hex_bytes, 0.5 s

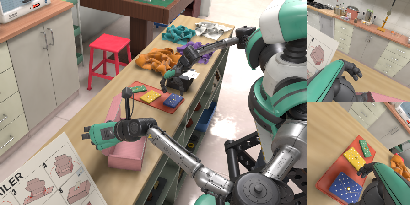R 134 813 1195, 21 98 -2, -85 19 49, 73, tips 15 3 125, 23 91 125, 6 91 125, -10 40 66, -21 39 59. L -138 670 746, -19 65 73, 95 -8 31, 40, tips 15 -19 124, 24 -74 125, 6 -74 125, -10 -40 66, -21 -39 60. Base. Camera 873, 3 59 80, 100 -5 0

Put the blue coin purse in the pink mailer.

82C8118D86E489284B3D280080080080080080080080080080080080080080080080080080080080080095E800800800800800800800800800800800800800800800800800800
